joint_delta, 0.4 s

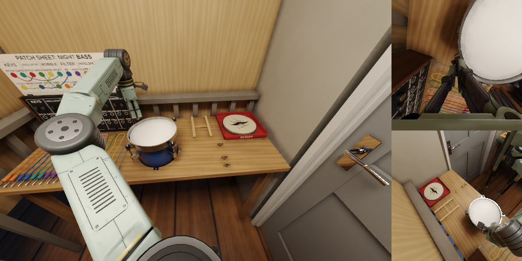R joints -37 109 86 51 77 105 64, 860 108 185, 0 0 -100, -99 -16 0, 3. Torso joints 611. Head -16 39. Camera 238 -24 532, 75 -21 -63, -28 -96 0

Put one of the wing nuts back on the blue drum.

R496495501509501494496497
